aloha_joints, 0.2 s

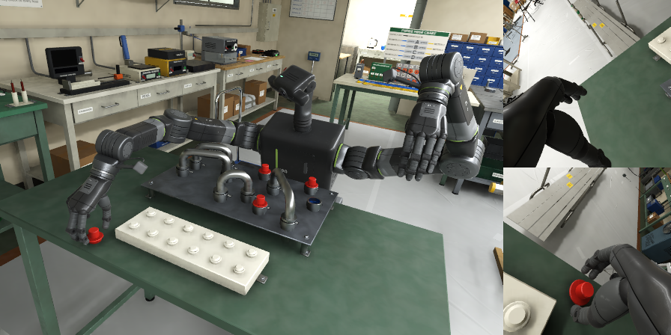R joints 125 28 -107 42 98 -60 15, 787 -295 881, 0 0 -100, 100 0 0, 50, tips 15 14 124, 24 80 126, 6 79 125, -10 40 66, -22 39 60. L joints 155 59 -81 88 95 -108 30, 474 356 1134, 0 0 -100, -100 0 0, 96, tips 15 12 123, 21 -106 124, 4 -106 125, -13 -107 122, -28 -104 102. Torso joints 103. Base. Camera 1239 324 1411, -82 -37 -43, -44 89 8
[2.713, 1.035, -1.420, 1.529, 1.661, -1.888, 0.518, 1.00, 0.015, 0.012, 0.123, 0.021, -0.106, 0.124, 0.004, -0.106, 0.125, -0.013, -0.107, 0.122, -0.028, -0.104, 0.102, 2.180, 0.484, -1.870, 0.731, 1.713, -1.040, 0.258, 0.52, 0.015, 0.014, 0.124, 0.024, 0.080, 0.126, 0.006, 0.079, 0.125, -0.010, 0.040, 0.066, -0.022, 0.039, 0.060, 0.103, 0.000, 0.000, 0.000]

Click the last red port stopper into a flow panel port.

[2.713, 1.035, -1.420, 1.530, 1.661, -1.888, 0.518, 1.00, 0.015, 0.012, 0.123, 0.021, -0.106, 0.124, 0.004, -0.106, 0.125, -0.013, -0.107, 0.122, -0.028, -0.104, 0.102, 2.177, 0.488, -1.871, 0.739, 1.709, -1.035, 0.262, 0.32, 0.015, 0.024, 0.124, 0.024, 0.068, 0.126, 0.006, 0.067, 0.125, -0.010, 0.040, 0.066, -0.021, 0.039, 0.060, 0.103, 0.000, 0.000, 0.000]
